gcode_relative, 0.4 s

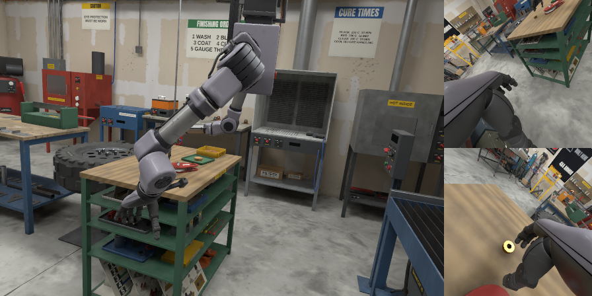R 526 -367 75, 3 -1 -100, 100 -1 3, 66, tips 15 4 124, 24 85 125, 5 85 125, -14 84 122, -36 83 110. L 228 562 122, -6 0 -100, -78 63 4, 96, tips 15 20 118, 27 -113 120, 5 -115 121, -17 -114 117, -41 -110 98. Base. Camera -73 1274 536, 14 -97 -21, -98 -16 9

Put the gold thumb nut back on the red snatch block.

T1 G91 G1 X35.4 Y5.4 Z-2.5 A0.1 B1.3 C16.3 S52.7
T1 M100 (thumb) 0.0 4.6 0.0
T1 M100 (index) 0.2 -1.9 0.0
T1 M100 (middle) 0.0 -1.1 0.0
T2 G91 G1 X0.0 Y0.0 Z0.0 A0.0 B0.0 C0.0 S95.7
